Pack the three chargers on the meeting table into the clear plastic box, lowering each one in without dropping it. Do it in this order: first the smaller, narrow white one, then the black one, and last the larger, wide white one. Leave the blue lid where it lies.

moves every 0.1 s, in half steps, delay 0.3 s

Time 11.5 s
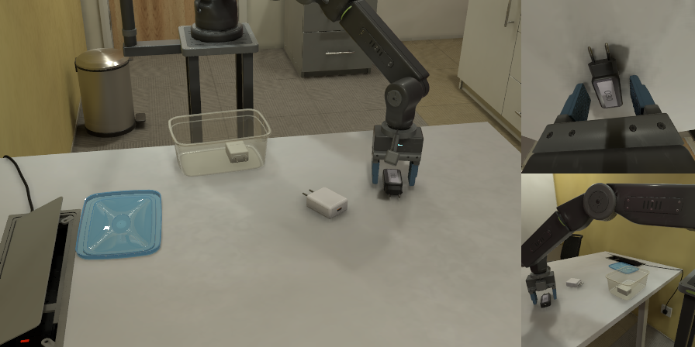C530 R570683553500600500401500511060

R500500500500500500470
hold
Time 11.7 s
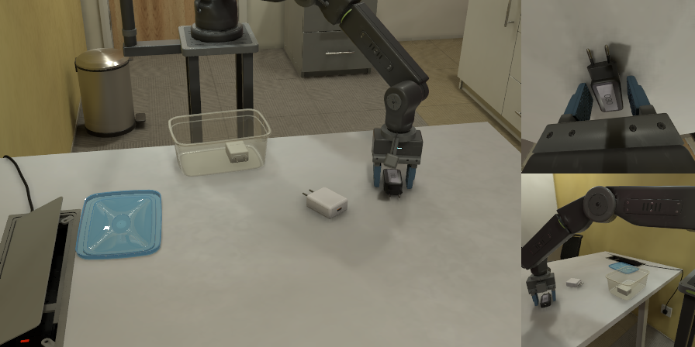C530 R570683553500600500401500511056

hold
hold
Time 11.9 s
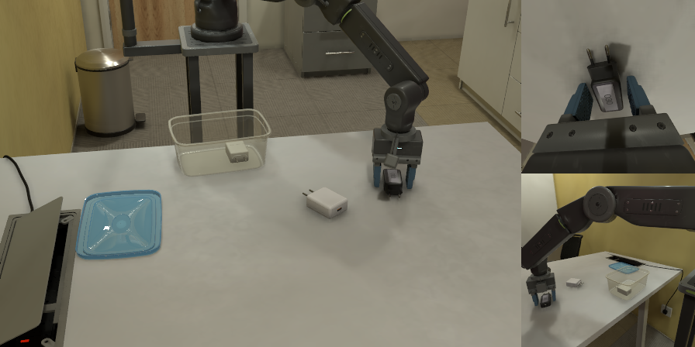C530 R570683553500600500401500511047

hold
hold
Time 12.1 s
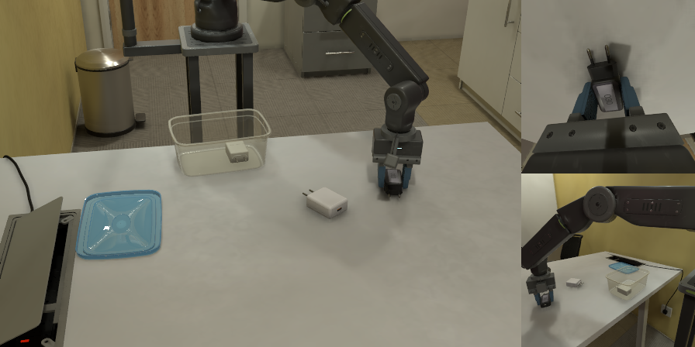C530 R570683553500600500401500511037

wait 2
R498478501
R491456504500498500500
R471440513500494500500
